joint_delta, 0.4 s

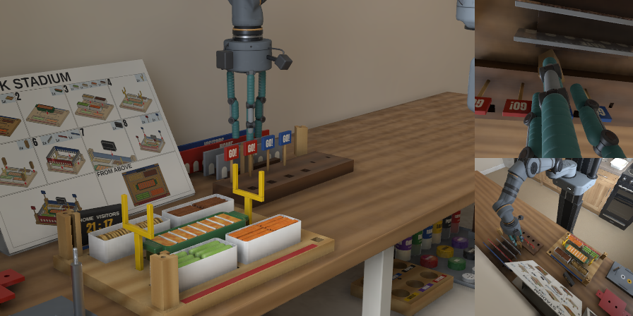R joints 6 -18 65 63 -17 61 -58, 686 80 106, 0 0 -100, 80 -60 0, 40. Torso joints 911. Base. Camera -335 1132 456, 68 -68 -27, -71 -71 0

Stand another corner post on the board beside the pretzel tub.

R498502532490508473503500
